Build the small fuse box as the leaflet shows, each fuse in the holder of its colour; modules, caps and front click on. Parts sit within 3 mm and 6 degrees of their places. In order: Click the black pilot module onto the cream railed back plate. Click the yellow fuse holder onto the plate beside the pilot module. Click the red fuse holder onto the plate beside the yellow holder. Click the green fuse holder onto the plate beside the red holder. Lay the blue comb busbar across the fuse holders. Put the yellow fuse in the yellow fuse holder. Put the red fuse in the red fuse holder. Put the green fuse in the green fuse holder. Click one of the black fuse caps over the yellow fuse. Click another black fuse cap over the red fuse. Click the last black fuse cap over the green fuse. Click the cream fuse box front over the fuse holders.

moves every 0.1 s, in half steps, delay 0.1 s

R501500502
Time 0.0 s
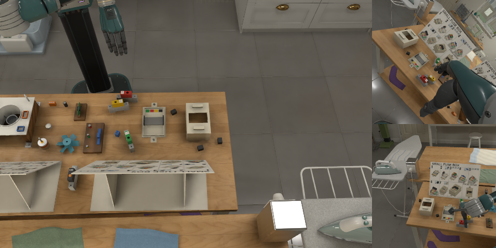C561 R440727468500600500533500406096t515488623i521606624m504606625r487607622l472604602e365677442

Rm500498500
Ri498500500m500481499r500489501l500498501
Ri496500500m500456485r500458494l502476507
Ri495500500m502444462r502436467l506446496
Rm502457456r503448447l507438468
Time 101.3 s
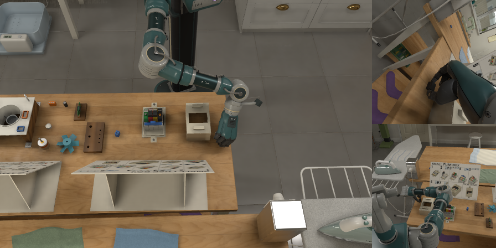C561 R539786394466594497509500400009t515530625i516565625m506543574r490540566l478539559e474718437

R499470503t500504499i500495499m500500499e499480498
R502454504t501510497i501490497m500500497r500500497l501500497
R502440504t502514496i502486496
R490432506m500500497r500500497
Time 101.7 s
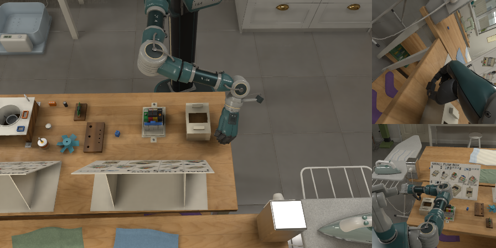C561 R539777394466594497509500400007t515531624i515564625m506544572r490540564l479539557e473713437

R473430509t501514496i502486496m500500497r500500497l501501498
R444438516i502487496m500500497r500500497l501501498
R417448525500502500500m500500497l500500498
R392458533m500500497r500500497l500500498
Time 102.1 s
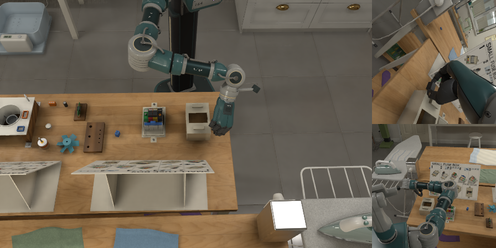C561 R530765396466594497509500400007t515531624i515563625m506544569r490540561l479540555e465708437

R379466536500502500500
R371476538501504502500m500500497r500501497l500501498
R369482538
R371490538e382488576
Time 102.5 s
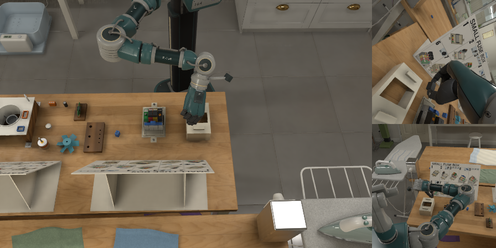C561 R503759403466594497507499400007t515531624i516563625m506544565r490540558l479540553e440705445

R372496537500502500500m500501498r499501499l500501499e385488588
R381504536
R394510532503504501500
R419518524r500502499l500500499
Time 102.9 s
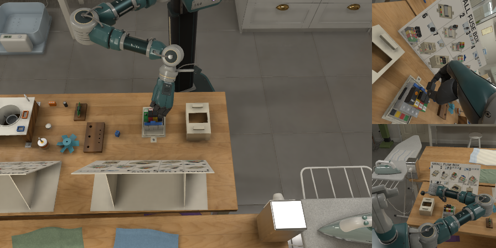C561 R476758410466594497506499400008t515531624i516563625m507545563r490541557l478542552e416704462

R443522519
R468522511
R485516506
R497510503
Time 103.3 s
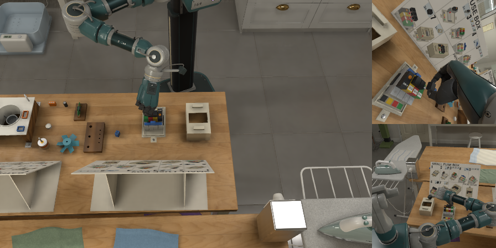C561 R465763413466594499505500400008t515531624i516563625m507545563r490543556l478541551e406707474

hold
hold
hold
R500502504
R500508506497500499500
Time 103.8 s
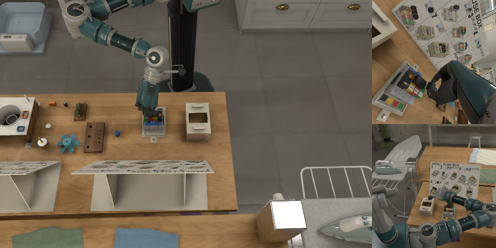C561 R465764413466594499505500400008t515531624i516563625m507545563r490543556l478541551e406707474

R500514506
R502518504
R503522501
R503522501
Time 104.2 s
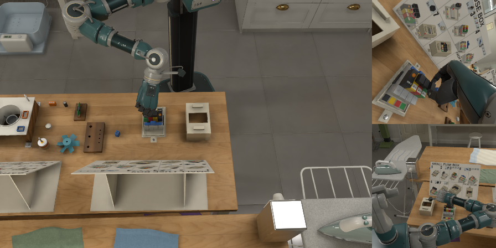C561 R465768413466594498505499400008t515531624i516563625m507545563r490543556l478541551e406708474

R502518504
R499518503
R499520503
R499520503
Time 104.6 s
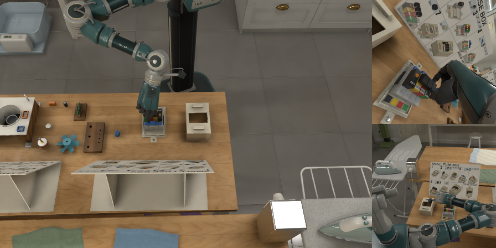C561 R465770413466594497504498400007t513531624i515562625m507545563r490543556l478541551e406708474

R498520501
hold
R496514502
R496508502
R498506501
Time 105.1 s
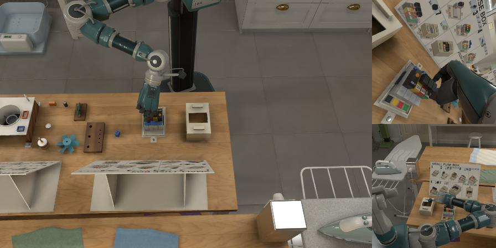C561 R465770413466594497504499400007t513531624i515563625m507545563r490543556l478541551e406708474

R499504503
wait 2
Rt501511497i501490497
Rt500504499i500497499
Rt500499500i500501500
Rt500499500i500501500
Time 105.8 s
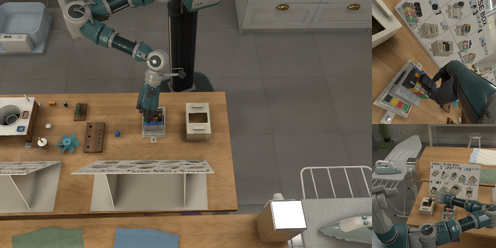C561 R465769413466594497505499400008t513531624i515563625m507545563r490543556l478541551e406708474

Rt500498500i500502500
Rt500497500i500502500
Rt501493500i500506500m500500502r500499501l500499501
Rt502485500i500511500m500499505r500500503
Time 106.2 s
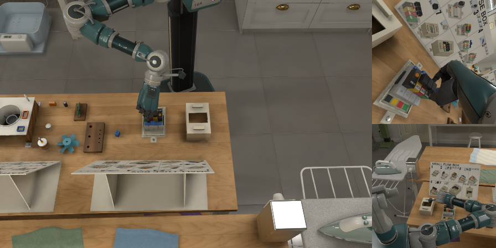C561 R465770413466594498504499400011t513529624i515566625m507545563r490543556l478541551e406708474

Rt503477500i500516500m500500506r500499504l501498505
Rt503470499i500518500m500500506r500497504l501499504
Rt504466498i500519500m500500506r500498506
Rt501481499i500518500l500501503
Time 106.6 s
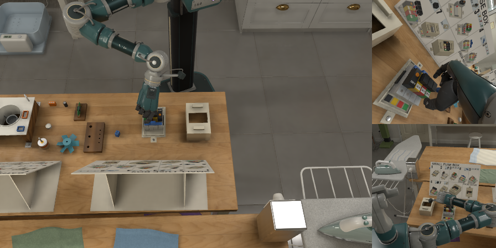C561 R465770413466594498504499400045t516504624i515584625m507544570r490541561l478539555e406708474

Rt500490501i500518499m500499503r500500504l500500503
Rt499497501
Rt499498500r500500502
Rl501500501
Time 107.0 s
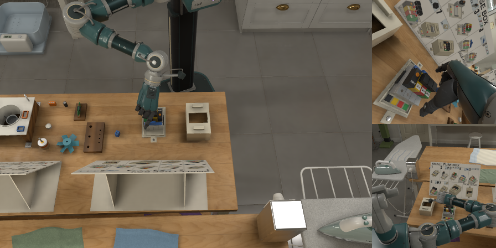C561 R465770413466594498504499400072t515488623i515605624m507543574r490540566l479540559e406708474

hold
hold
Rl500499501
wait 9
R503496501
R505482502500496500500
R512464504499488498500
R529454503500472494500
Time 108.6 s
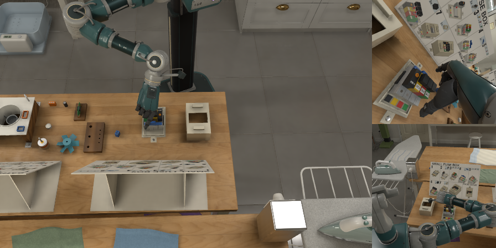C561 R465768413466594497507499400072t515487623i515605624m507543574r490540566l479539560e405708475

R549452504503458490500
R564458502504444488500
R572468501505436487500
R574478500507432486500
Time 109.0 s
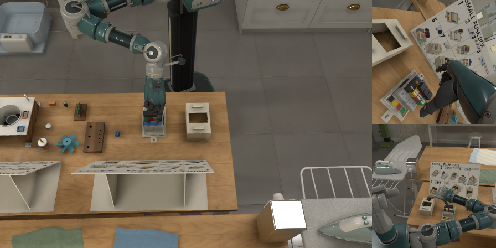C561 R477759413476596489540500408072t515487623i515605624m507543574r490540566l479539560e404707477

R575486500510430487500
R575494500510430487500
R575500500511432489500
R575506500513432490500
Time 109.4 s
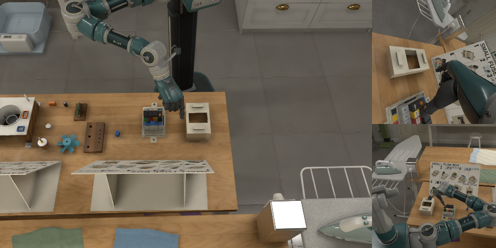C561 R491756413488598487576500435072t515487623i515605624m507543574r490540566l479539560e406706474

R577512499514432492500
R571518499513438495500
R562524499512444497500
R549532499509456496500
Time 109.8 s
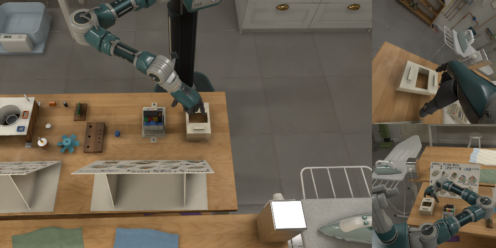C561 R507759412498600494598500478072t515487623i515605624m507543574r490540566l479539560e416707462

R538534502507468497500
R519530503504482498500e525490477
R508520503500492500500e513488490
R503508501e505496496
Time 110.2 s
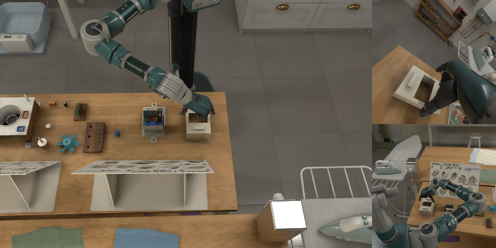C561 R516767412501600499600499504072t515487623i515605624m507543574r490540566l479539560e425707454

Re502506499
R501498502500500500500
hold
hold
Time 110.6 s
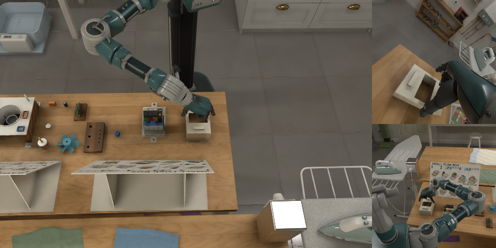C561 R516767412501600499600499504072t515487623i515605624m507543574r490540566l479539560e425708454

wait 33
Ri501500500m500500501
Ri503500500m499502514
Ri506501500m498512534
Ri507501500m499542547
Rm500555536
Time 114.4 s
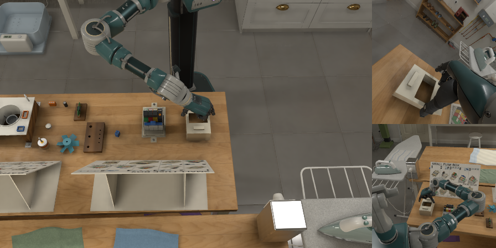C561 R516767412501600499600499504074t515487623i519606624m505548598r490540566l479539560e425708454

Rm502550517
Rm502528502
Rm501512500
Rm500504500
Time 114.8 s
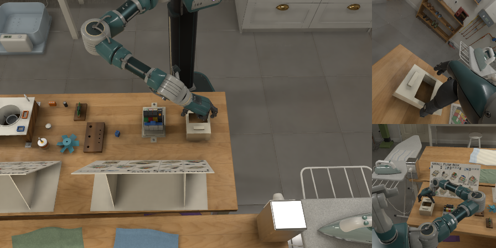C561 R516767412501600499600499504096t515487623i523606624m506604625r490540566l479539560e425708454

R502508504
R500522504
R499532503
R501532502
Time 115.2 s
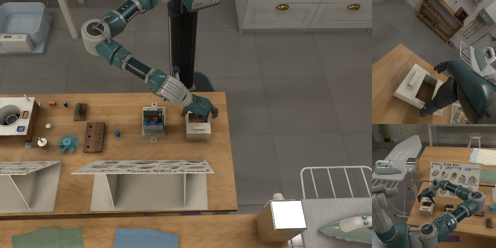C561 R516770412500600499600500504096t515487623i523606624m506607625r490540566l479539560e425709454

R502524504
R502516504
hold
R501502502
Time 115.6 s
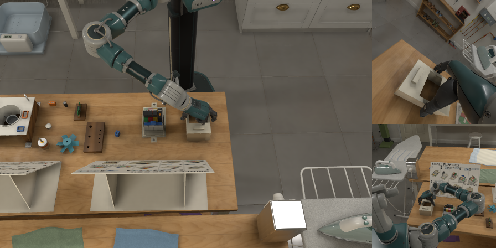C561 R515775412500600499600500504096t515487623i523606624m506607625r490540566l479539560e426711454

hold
hold
Rt500501500i501498501m500499500
Rt500506502i501490502m500494500
Rt500511501m500488500
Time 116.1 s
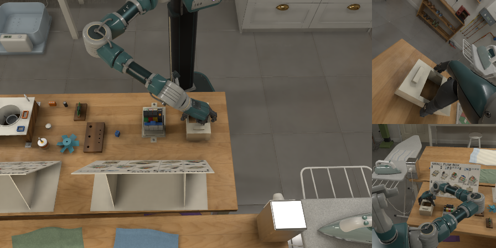C561 R515776412501600499600500504096t515488623i524605624m506606625r490540566l479539560e426711454

Rt500509501m500488500
Rt500501500i500502500m500495500
Rt500505501i499498500m500499500
Rt500514503i499493501m500496500r500500497l501501498
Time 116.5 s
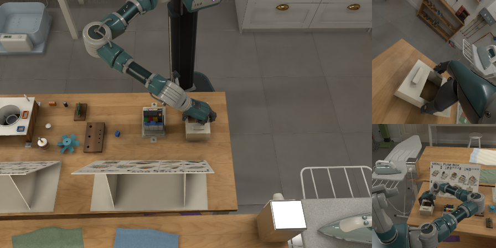C561 R515776412501600499600500504091t515492624i524599626m506598625r490540566l479539560e426711454

Rt500524503i499489501m500491500
Rm500489500r500500497l501500497
R502490504t500522502i500489501m500488500r500500497l501500497
R502476504r500500497
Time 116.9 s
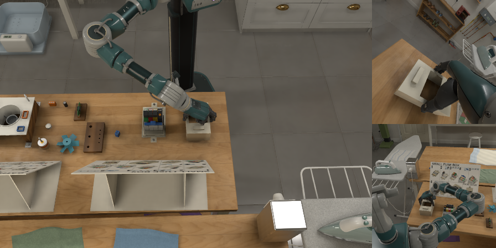C561 R515776412500600499600500504088t515495625i524598625m506598625r490540563l479539557e426711454

R497452503r500500497l500500498
R488428503i499489502r500500497l500500498e488472507
R467410505501500502500
R445400507r500501497l500501498
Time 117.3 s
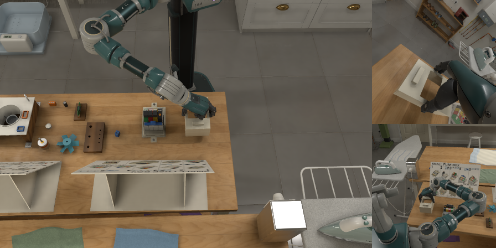C561 R512761412500600499600500504088t515495625i524598625m507598625r490540559l479539554e422706456

R419406509
R401422510500500500500
R388444511t501521502r500501498l500501499
R382462511
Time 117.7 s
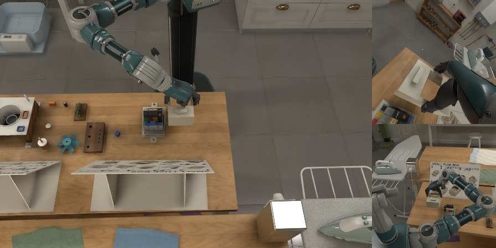C561 R492745414500600499600500504088t515495625i524598625m506598625r490541557l479540552e411704467

R388490511
R404524509r499501499l500501499
R438558506
R474584504
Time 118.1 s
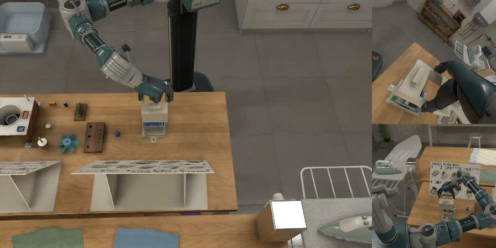C561 R471749415500600499600500504088t515495625i524598626m506598625r490542556l478542551e403706478

R497588503500500500500
R503572503
R502548504
R501528502
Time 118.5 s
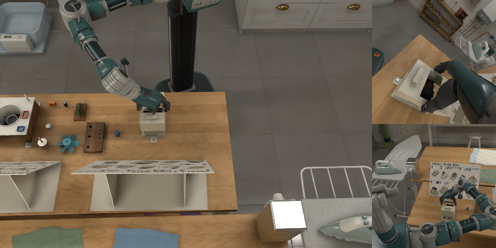C561 R471764415500600499600500504088t515495625i524598626m506598625r490542556l478542551e403707479

R502514504
R502504504
hold
hold
R501498502
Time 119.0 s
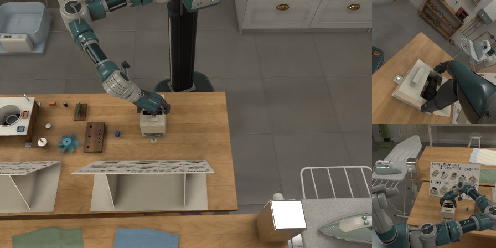C561 R470767415500600499600500504088t515495625i524598626m506598625r490542556l478542551e403708478

R501504502
R503510501500502500500
R503516501
R502522504
R502522504
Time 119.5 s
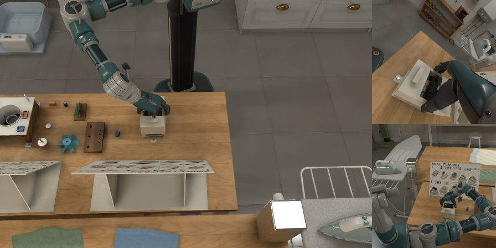C561 R471769415500600499600500503088t515495625i524598626m506598625r490542556l478542551e403708478

R501520502
R501520502
R502518504
R502516504
